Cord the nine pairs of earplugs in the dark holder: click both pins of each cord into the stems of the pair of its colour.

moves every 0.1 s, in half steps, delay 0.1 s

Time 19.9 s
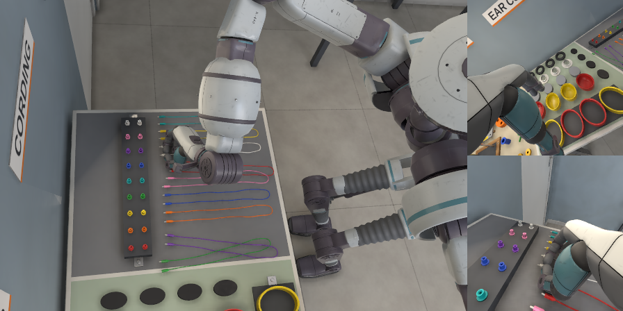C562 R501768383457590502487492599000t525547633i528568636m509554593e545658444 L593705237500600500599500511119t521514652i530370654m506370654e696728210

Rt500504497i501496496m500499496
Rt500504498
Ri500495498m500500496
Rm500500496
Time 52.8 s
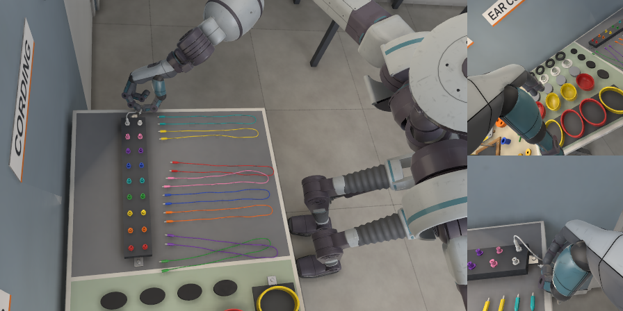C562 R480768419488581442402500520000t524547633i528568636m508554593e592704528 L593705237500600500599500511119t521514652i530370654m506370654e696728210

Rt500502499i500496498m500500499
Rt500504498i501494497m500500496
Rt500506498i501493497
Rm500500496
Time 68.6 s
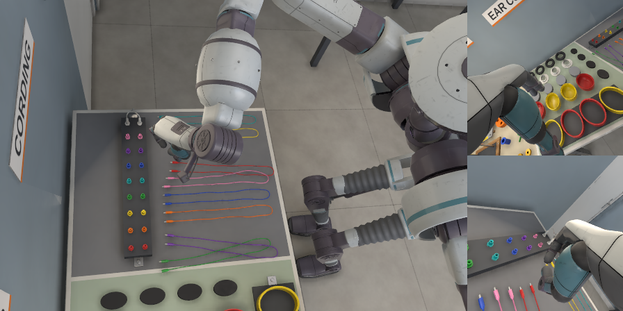C562 R504750377491599505439490579000t523545633i527573635m509554592e546663458 L592705237500600500599500511119t521514652i530370654m506370654e696727210

R539516456476566539500e490470414
R535522458482560538500e492472401
R530526462489550534500e494476402
R526532469494542527500e490502414
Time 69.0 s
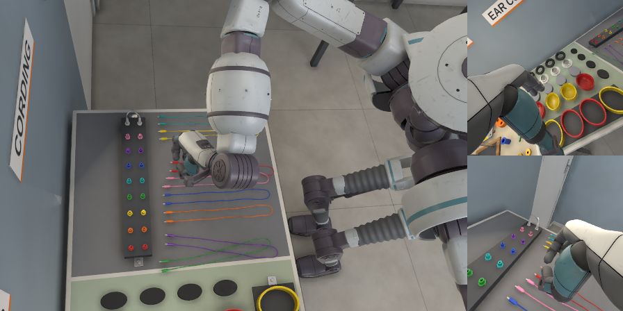C562 R511754368465594501480492598000t523545633i527573635m509554592e544658440 L593705237500600500599500511119t521514652i530370654m506370654e696727210

R515534481498528518500e490518440
R507538493499512509500
R501522498501504503500
R500508500
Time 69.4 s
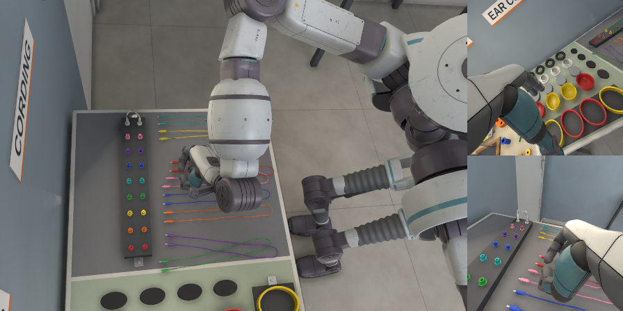C562 R512761365457590505494492599000t523545633i527573635m509554592e542662431 L592705237500600500599500511119t521514652i530370654m506370654e696727210

hold
hold
R491502499
R481506499500502500500
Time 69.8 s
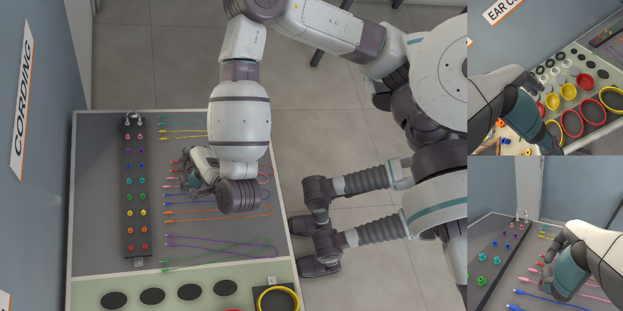C562 R512761365457590505494492599000t523545633i527573635m509554592e542662431 L593705237500600500599500511119t521514652i530370654m506370654e696727210

R475512498500504500500
R477520499
R484526499
R493528500
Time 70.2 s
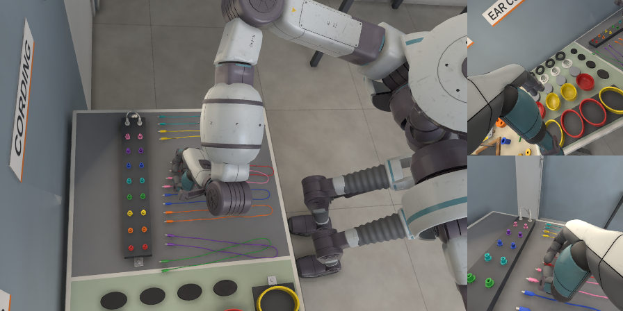C562 R507764365458590506496492600000t523545633i527573635m509554592e541665430 L592705237500600500599500511119t521514652i530370654m506370654e696727210

R500522500
R500516500
R500508500
R500504500t501499500
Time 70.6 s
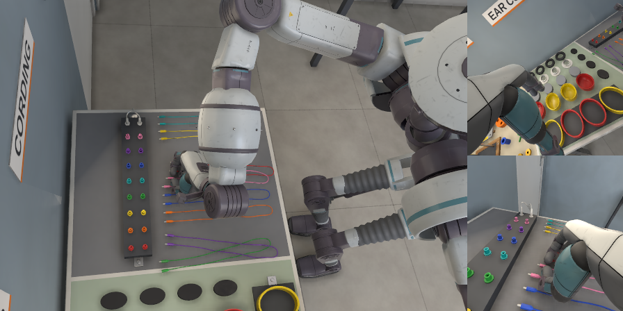C562 R507768365457590506496492600000t524545633i527572635m509554592e541667429 L593705237500600500599500511119t521514652i530370654m506370654e696727210

Rt501501501i500499501
Rt500504501i500496501
Rt500504500
R499506502t500505500i501496501
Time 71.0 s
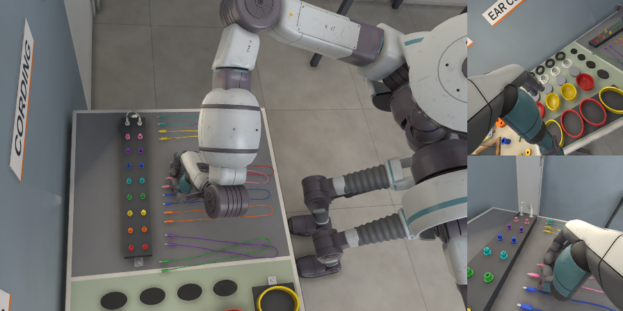C562 R507768365457590506496492600000t524547634i527569635m509554592e541667429 L593705237500600500599500511119t521514652i530370654m506370654e696727210

Rt500500499i500501500
Rt500502499i500498499
R499506502t500505498i500496498m500500497
Rt501506497i501494498m500499496
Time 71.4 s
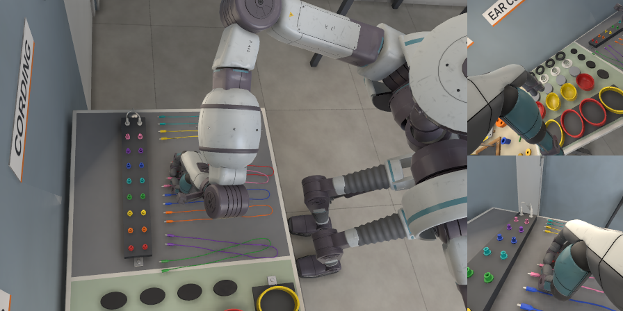C562 R507768365457590506496492600000t524547633i527569635m509554592e541667429 L593705237500600500599500511119t521514652i530370654m506370654e696727210

hold
Rm500500496
Rm500500496
R499504502m500500496
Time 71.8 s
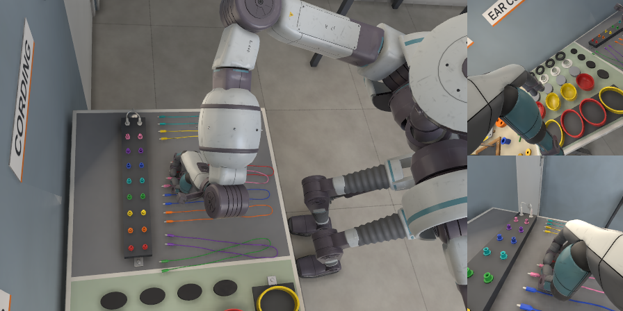C562 R507768365457590506496492600000t524547634i528568635m509554586e541667429 L593705237500600500599500511119t521514652i530370654m506370654e696727210

R502496501t501508496i501493496m500500496
R503486502m500500496
R506472499m500500496
R508464498t500505498i501496498m500500497
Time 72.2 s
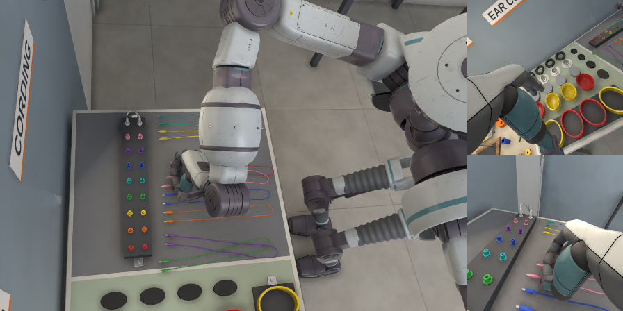C562 R508765365457590506495492600000t524547634i527568635m509554582e541665430 L592705237500600500599500511119t521514652i530370654m506370654e696727210

R506472499t500504498i501497498m500501498
R502488501500502500500
Rm500501500
hold
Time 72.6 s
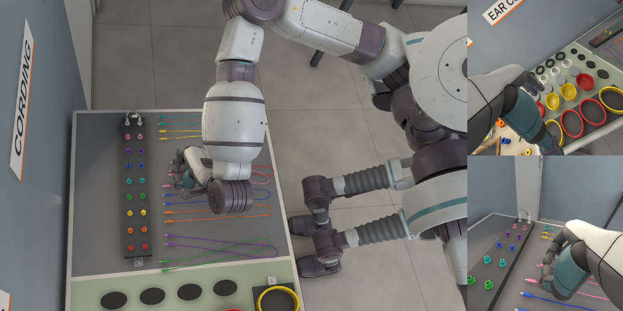C562 R508761365457590506496492600000t524547634i528568635m509555580e542663431 L593705237500600500599500511119t521514652i530370654m506370654e696727210

hold
hold
R501490498
R500478500500498500500
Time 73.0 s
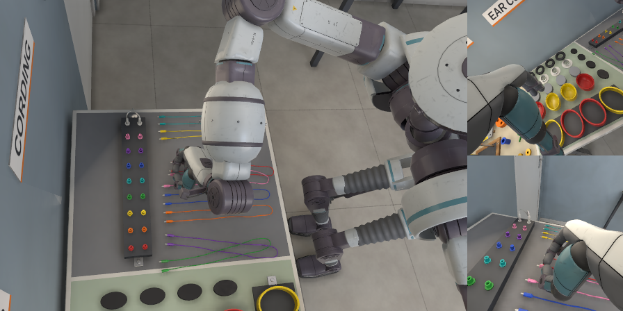C562 R509761365457590506496492600000t524547634i528568635m509555580e542663431 L593705237500600500599500511119t521514652i530370654m506370654e696727210

R495466504499494494500
R492458509501486488500
R483458515502476479500e514466543
R475466519505466472500e516466552
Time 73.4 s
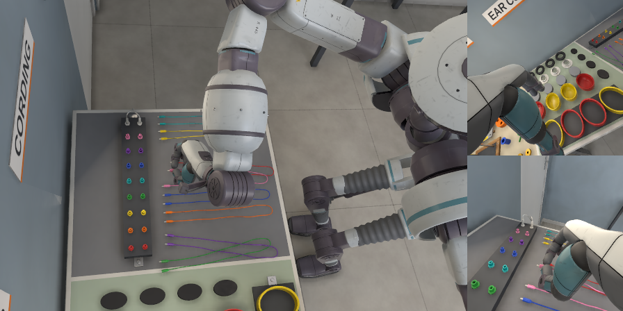C562 R507753367464593502486492599000t524547634i528568635m509555580e544657437 L593705237500600500599500511119t521514652i530370654m506370654e696728210

R467472524507456464500e516474559
R463476526511450459500e515480556
R458482527517444456500e512488547
R455486528522438457500t501505497i500496498e510488528
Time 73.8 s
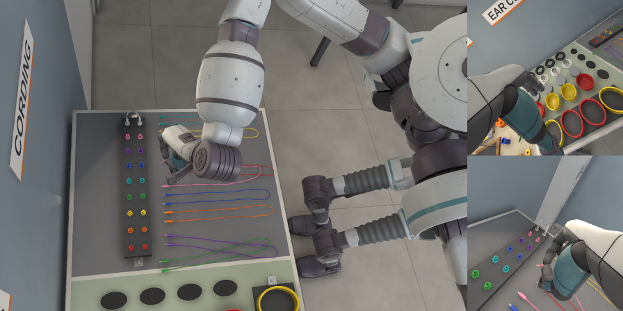C562 R501748372492600503451493587000t524547634i528568635m509555580e547653447 L593705237500600500599500511119t521514652i530370654m506370654e696728210

R455492528530436460500t501506497i500495498m500501499
R456494526534436463500t502507496i501494497
R458498523538436468500
R458500523542436473500t501508496i501493496
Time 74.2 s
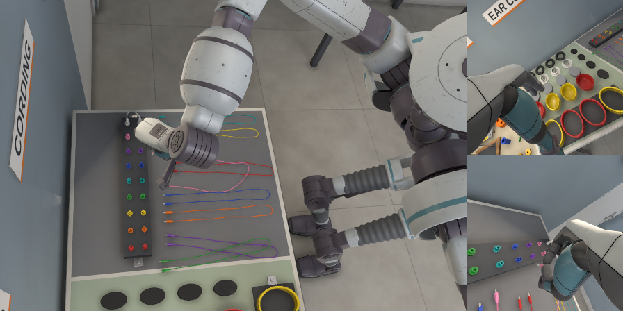C562 R492747378513595528416496554000t525547633i527568636m509556579e548651447 L593705237500600500599500511119t521514652i530370654m506370654e696727210

R461502522546436478500e494508484
R464502522548436482500e493512488
R466504523549436487500e492522502
R467502524549436495500e494518508
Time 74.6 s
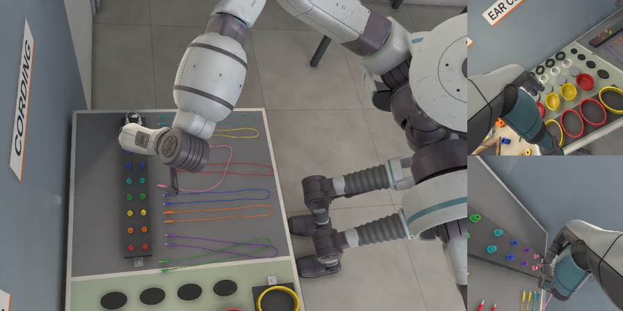C562 R484746385505578563401498510000t524547633i527569636m509556579e546653445 L592705237500600500599500511119t521514652i530370654m506370654e696727210

R470502523548438501500e496522521
R473502523546440507500e498522532
R477506520542446509500e499522538
R479508520535452512500e504504529
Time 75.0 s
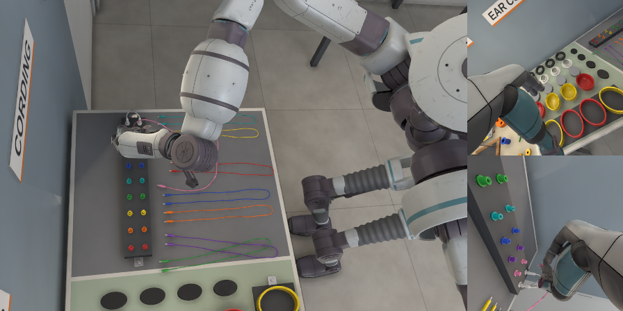C562 R477745390472553580405499468000t524547633i527569636m509556579e546658450 L593705237500600500599500511119t521514652i530370654m506370654e696727210

R484518516527462511500e503502517
R488528514521470509500
R493532507511484505500t501506497i501495497m500500499
R498532503503494502500t501504498i501496498
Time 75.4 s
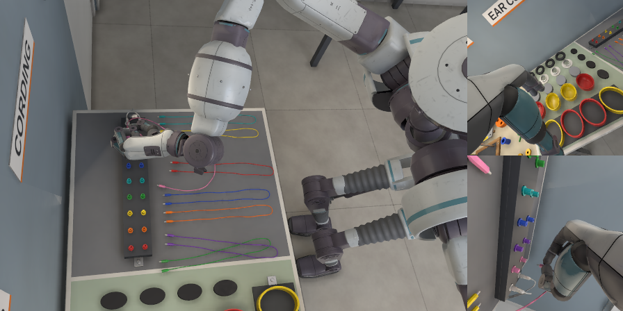C562 R473749393452538579415500448000t524547633i527569636m509556579e546659453 L593705237500600500599500511119t521514652i530370654m506370654e696728210

R500522500m500499501
hold
R500500500
hold
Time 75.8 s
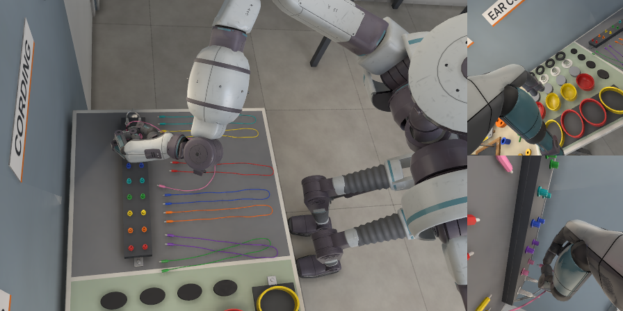C562 R473752393452538579415500448000t525547633i528568636m509555580e545660452 L592705237500600500599500511119t521514652i530370654m506370654e696728210

R500500500
R503504499496500502500
R504508498493500503500
R504510498
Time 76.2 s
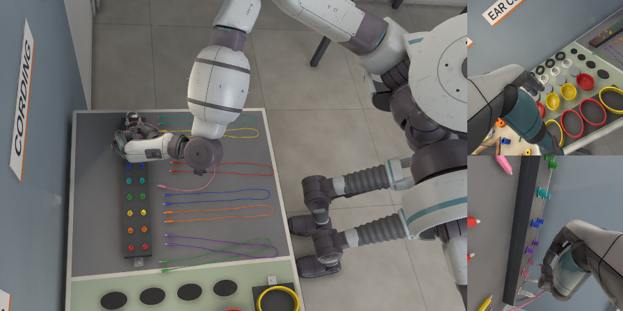C562 R473753393451539578415498448000t525547633i528568636m509555580e545661453 L592705237500600500599500511119t521514652i530370654m506370654e696728210

R501510498497500501500
hold
hold
hold
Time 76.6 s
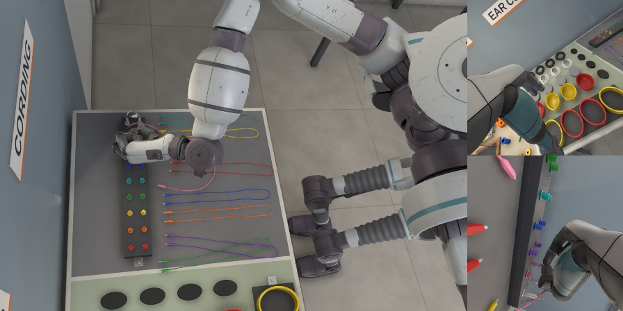C562 R474754392451540577415497448000t524547633i528569636m509555580e545662453 L593705237500600500599500511119t521514652i530370654m506370654e696728210

Rt501507497i501493496m500500501
R502504501t502513493i502487492m500500502
R502506501t503521487i504480486
R500508500t505527482i506475481m500501500
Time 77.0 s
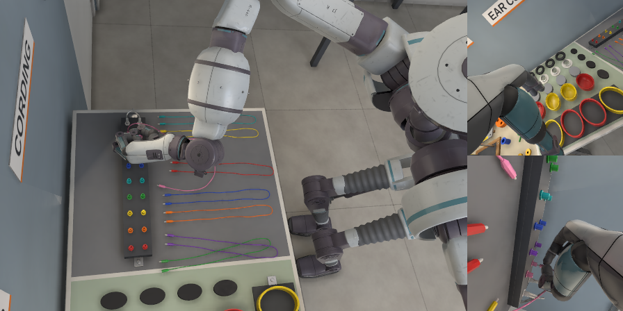C562 R474754392451540577415497448000t524548633i527569636m509555581e545662453 L593705237500600500599500511119t521514652i530370654m506370654e696728210

R500514500m500500498
R503520499i506474481
R504524501m500500498
R503526502
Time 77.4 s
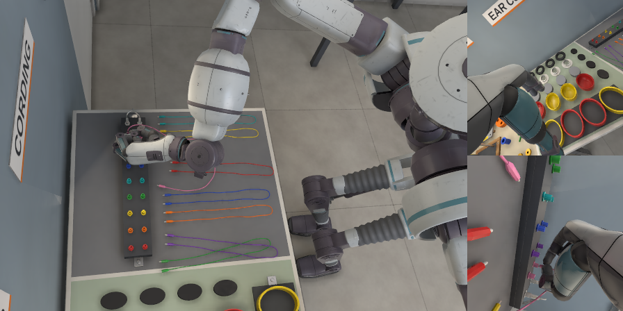C562 R474755392451540577415496448000t523548633i527569636m509555579e544663452 L593705237499600500599501511119t521514652i530370654m506370654e696727210

R502526504
R501524506501500498500
hold
hold
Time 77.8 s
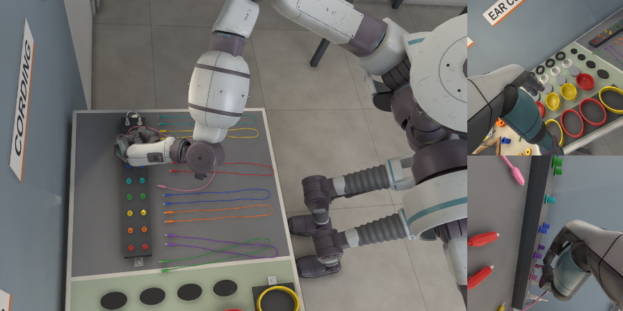C562 R474756391450539577415495448000t523548634i527569636m509556579e544664452 L593705237499600500599501511119t521514652i530370654m506370654e696728210

R501512503t504521487i504480487
R500504500t501508496i501492496
R500502500t500499500i499500500
Ri500501500
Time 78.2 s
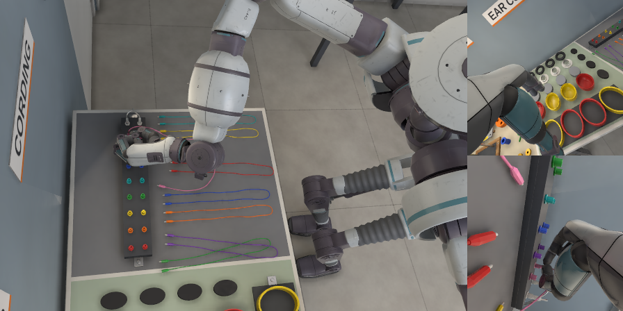C562 R474756391451540577415496448000t523548634i527569636m509556579e544663452 L592705237500600500599500511119t521514652i530370654m506370654e696728210

R502502501t500499500
R501498498
R503484495t500497500i499502500m500499506
R508472488498502499500i500503500m500498509
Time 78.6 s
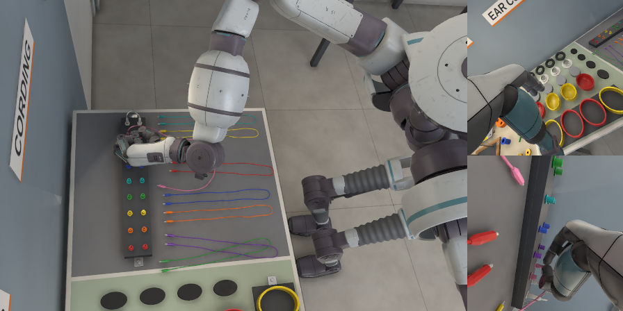C562 R474755391451540578415497448000t523547634i527570636m509555580e545662451 L592705237500600500599500511119t521514652i530370654m506370654e696728210

R513464480492514494500t501497500m500498509
R518466473482528491500m500500507
R520478470472542488500m499501505
R520494470463554487500m499501504
